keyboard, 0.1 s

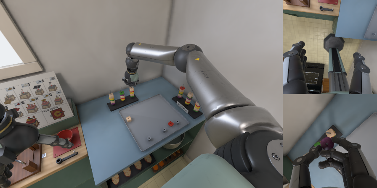R -74 526 695, -11 93 35, 97 17 -17, 0, tips 0 -31 146, 23 14 147, 0 -15 123, -23 -20 110. L -289 363 129, 0 100 0, 85 0 53, 126, tips 0 76 145, 23 -74 147, 0 -74 147, -23 -74 147. Base. Head -32 42. Camera 728, 0 67 74, 100 0 0

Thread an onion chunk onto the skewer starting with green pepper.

R> w3
